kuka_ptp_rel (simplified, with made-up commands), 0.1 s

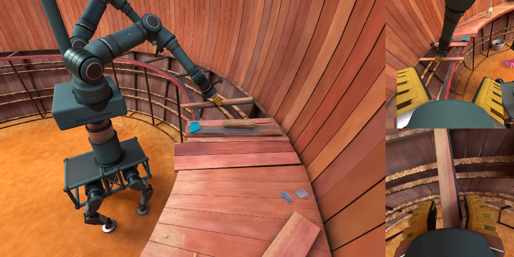R joints -28 77 -61 95 130 22 88, 688 -285 5, 60 -20 -77, -32 -95 0, 51. L joints 10 31 -2 109 59 66 17, 528 102 238, 6 -94 -32, -91 9 -41, 87. Torso joints 152. Camera 58 -1041 479, 42 70 -57, 86 -51 0

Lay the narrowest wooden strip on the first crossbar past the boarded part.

R: PTP_REL {A1 -0.48, A2 -1.49, A3 0.03, A4 0.70, A5 -1.49, A6 -0.45, A7 0.46}
R: GRIP(49.4)
